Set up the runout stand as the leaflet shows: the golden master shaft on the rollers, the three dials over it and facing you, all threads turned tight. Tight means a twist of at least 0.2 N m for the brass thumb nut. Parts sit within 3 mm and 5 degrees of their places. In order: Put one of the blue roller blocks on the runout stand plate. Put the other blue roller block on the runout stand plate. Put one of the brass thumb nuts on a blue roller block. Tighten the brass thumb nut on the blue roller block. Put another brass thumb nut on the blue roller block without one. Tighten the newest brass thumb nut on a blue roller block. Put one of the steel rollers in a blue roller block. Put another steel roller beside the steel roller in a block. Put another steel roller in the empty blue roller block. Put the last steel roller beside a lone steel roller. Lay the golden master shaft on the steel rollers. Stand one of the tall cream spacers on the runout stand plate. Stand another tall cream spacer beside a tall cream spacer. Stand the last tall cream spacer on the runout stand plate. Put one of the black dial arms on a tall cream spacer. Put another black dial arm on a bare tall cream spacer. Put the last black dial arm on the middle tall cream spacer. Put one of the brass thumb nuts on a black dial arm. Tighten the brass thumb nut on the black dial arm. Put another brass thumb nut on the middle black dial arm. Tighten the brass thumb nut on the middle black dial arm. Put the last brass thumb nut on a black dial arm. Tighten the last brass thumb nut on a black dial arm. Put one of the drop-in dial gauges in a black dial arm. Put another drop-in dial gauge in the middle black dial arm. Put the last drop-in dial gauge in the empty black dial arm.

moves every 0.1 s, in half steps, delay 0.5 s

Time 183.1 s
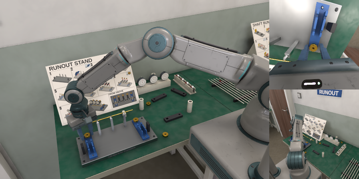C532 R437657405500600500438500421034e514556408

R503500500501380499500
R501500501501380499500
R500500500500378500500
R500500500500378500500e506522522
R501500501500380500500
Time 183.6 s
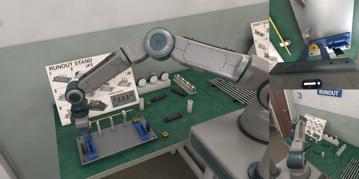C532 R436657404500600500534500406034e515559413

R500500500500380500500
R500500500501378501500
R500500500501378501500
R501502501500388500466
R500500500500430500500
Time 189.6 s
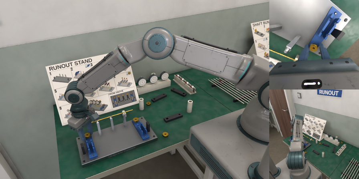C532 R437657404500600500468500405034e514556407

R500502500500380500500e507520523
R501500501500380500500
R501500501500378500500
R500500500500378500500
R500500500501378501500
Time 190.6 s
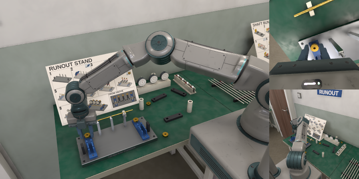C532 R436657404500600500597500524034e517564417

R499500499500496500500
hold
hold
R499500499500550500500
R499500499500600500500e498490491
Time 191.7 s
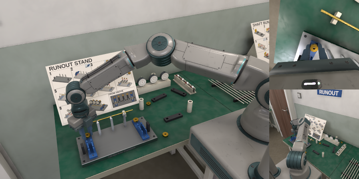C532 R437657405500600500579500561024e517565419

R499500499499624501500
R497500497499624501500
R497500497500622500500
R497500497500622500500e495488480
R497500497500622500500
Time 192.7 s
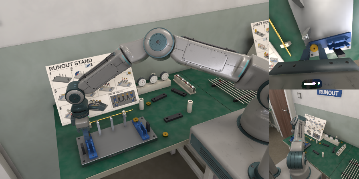C532 R437658405501600500498500400024e514557409

R497498497500590500500
R500500500500468500500
hold
hold
hold
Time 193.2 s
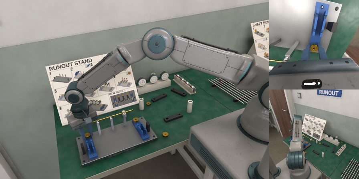C532 R437658405501600500415500448024e513554404

hold
R499500501500546500500
R499500501500594500500
R499500499500618500500
R500500497500614500500
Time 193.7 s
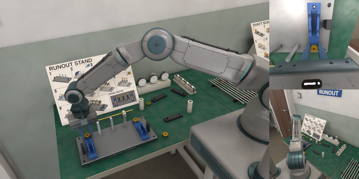C532 R437658405501600500411500454024e513554403

R499498499500586500500
R500498500500554500510
R501498501500526500509
hold
hold
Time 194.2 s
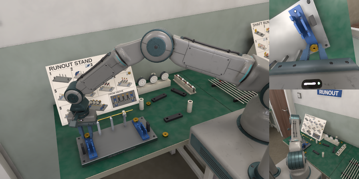C532 R437658405501600500402501518025e512553397

hold
hold
R500494500
R500482500
R500458500e510476505
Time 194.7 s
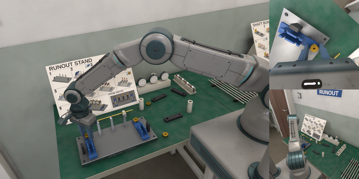C532 R437658405501600500414501551034e511552395

R503438500e517462504
R511420506500498500500e525446504
R523416511500496500492e532436506
R545428527500492500500e542428517
R567450542500488500500
R585468553500484500500
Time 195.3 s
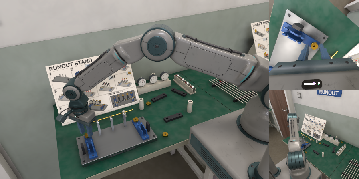C532 R437650405501600500414501551034e513547396

R596480559501482499500
R601488565501480499500
R601492565500480500500
R603492564499480499500
R603494564500480497500
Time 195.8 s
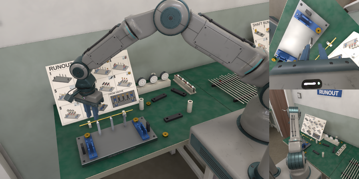C532 R448634412500600500410500544026e522532399

R603496564501480499500
R603496564500480500500e566470538
R603498564500482500500
R601502565500482500500
R600504564501480499500
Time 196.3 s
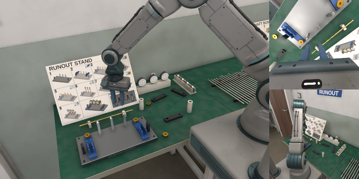C532 R478631430500600500403500525026e542515410

R603504564500480497500
R603506564499480499500
R603508564500480500500
R603510564501482499500
R603512564501482499500
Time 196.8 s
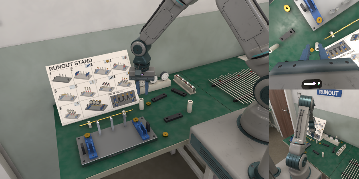C532 R505631447500600501400500507026e559508418

R603514564500480500500e563506538
R603514564500480500500e566510538
R603516564501480499500e560512535
R598518562501480499500
R597522561500482500500
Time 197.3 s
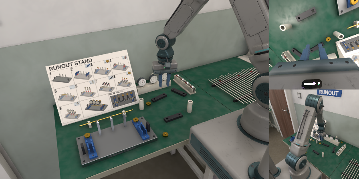C532 R530633463500600500400500490026e572506424

R594526558500484500500
R578530548501486499500
R556530536501488499500
R533526522
R516522509500498500500
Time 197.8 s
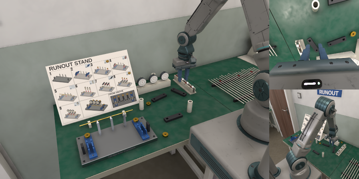C532 R559638481499600500404500470026e592510436

hold
R500504500
hold
hold
R499510501
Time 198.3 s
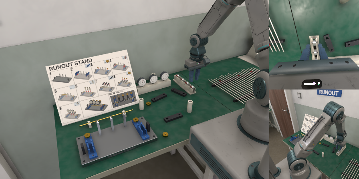C532 R573645489500600500407500462026e599516442

R496522504499500499500
R493538504
R491546505
R496538504
R499524501
hold
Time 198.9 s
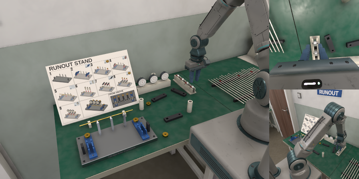C532 R573647489500600500407500462026e598518444

hold
hold
R500500500500500500474
hold
hold
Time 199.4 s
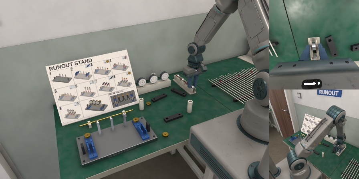C532 R571656490500600500407500462026e596523449

hold
hold
hold
R500494500
R500486500
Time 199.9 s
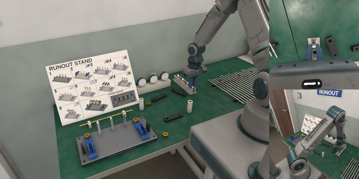C532 R571656490500600500407500462011e596523449

R499470499
R495458494
R480452480
R464454463
R446466446
R433480434e465474467
R425490425
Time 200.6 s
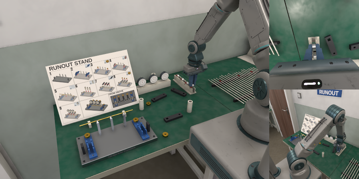C532 R571650490500600500407500462011e596519446

R421494420
R420496419
R420496419
R420496419
R420494419
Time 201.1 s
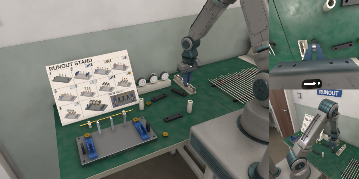C532 R556643475500600500407500462011e588511436

R420494419
R421494420
R421496420500500503500
R420496419
R420494419
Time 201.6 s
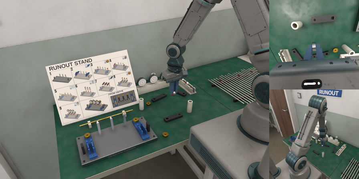C532 R535641453501600500407501462011e572507426

R421494420
R425498422e454510469
R429502426
R441510440
R456516456
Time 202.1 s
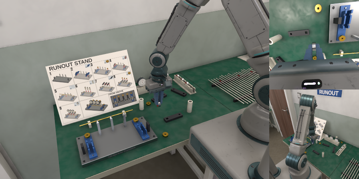C532 R516640434500600500407500462011e561507418

R476518476
R491516490
hold
R500502500
hold
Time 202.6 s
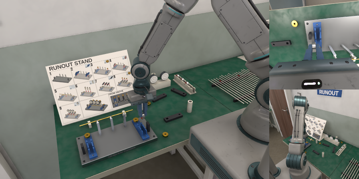C532 R496642415500600500407500462011e547510408

hold
R501502501
R503504500499500499500
R504506499
R501508499
R501510499
R500510500
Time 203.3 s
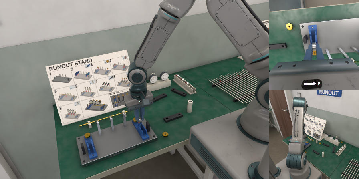C532 R495644413500600500407500462011e544512408

R500508500
R500508500
R500510500
R500510500
R500510500
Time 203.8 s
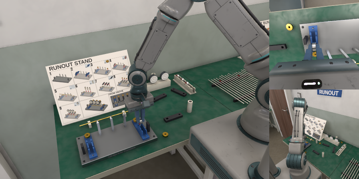C532 R496646413501600500407500462011e543513408

R500510500
R500508500
R500508500
R501506501
R501504501
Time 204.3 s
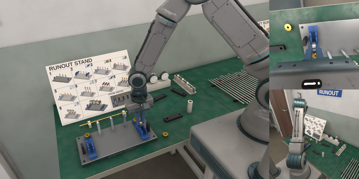C532 R496649413501600500407500462011e541515409

hold
hold
R500500500
hold
hold
hold
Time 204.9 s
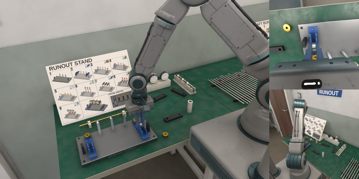C532 R496651413501600500407500462011e540516409

R500500500500500500510
R500500500500500500509
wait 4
R501494501
R501488501
R504470504
R509454510500500500506
R524450527
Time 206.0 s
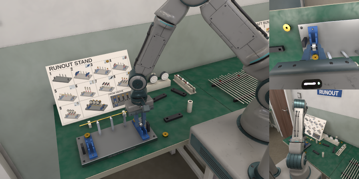C532 R496651413501600500407500462020e540516409

R538458546
R553476565
R563490580
R571500589
R572502593
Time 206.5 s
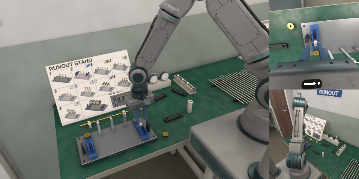C532 R498642416500600500407500462026e547510409

R574502592
R573502591
R573502591
R574502592
R574502592e554510543
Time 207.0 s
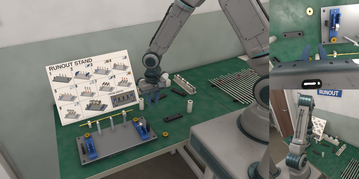C532 R513639435500600499407500462026e558507416

R573500591e556514541
R573500591e553514538
R573502591e549518537
R573502591e549520537
R573502591e549524537
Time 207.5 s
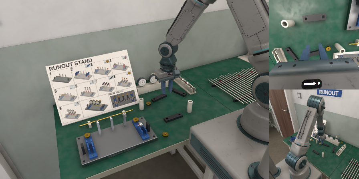C532 R532640459500600499407500462026e571508427

R571504589e546526534
R568508582e541530534
R556514568503500500500e532530530
R541518552
R524520530
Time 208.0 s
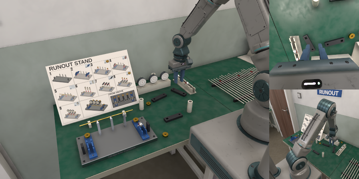C532 R553640486500600499407500462026e588514440

R509518513
R503510503
hold
hold
hold
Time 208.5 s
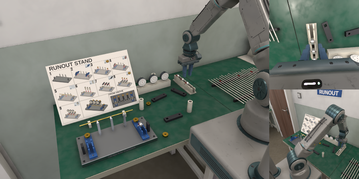C532 R566644502500600500407500462026e596521447

R500510500
R500524500
R499540499
R497546500
R500538500
R501524501
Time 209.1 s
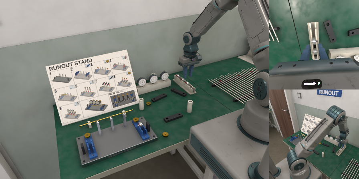C532 R567646502500600500407500462026e596523448

R500510500
hold
R500500500
R500500500500500500474
hold
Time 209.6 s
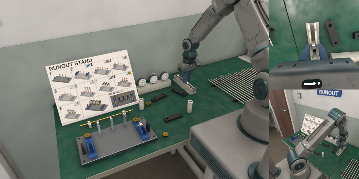C532 R567655502500600500407500462026e594529453

hold
hold
hold
hold
R500494500
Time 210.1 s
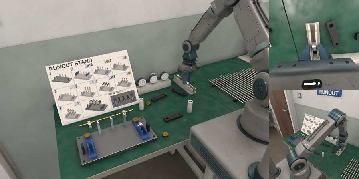C532 R567656502500600500407500462021e594529453

R500484500
R501466499
R500450497
R492440488
R482438473
R466450453
R453468435
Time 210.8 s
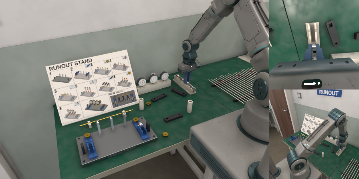C532 R566654502500600500407500462011e595527451

R442486420
R436496410
R433500407e462476467
R433500407
R433500407
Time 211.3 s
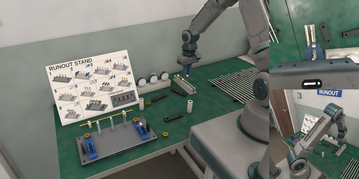C532 R561640495500600501407500462011e592516442

R433500407
R433500407497500500500
R435500406
R433500404
R432500405
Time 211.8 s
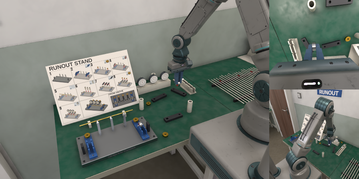C532 R544639471500600501407500462011e580509432

R433500407
R434500408
R435500406
R435500406
R434502408
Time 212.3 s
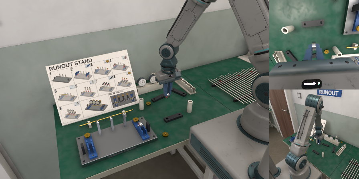C532 R526639446501600500407500462011e567506421

R440506414
R450512429
R463518450
R478520472
R491518487
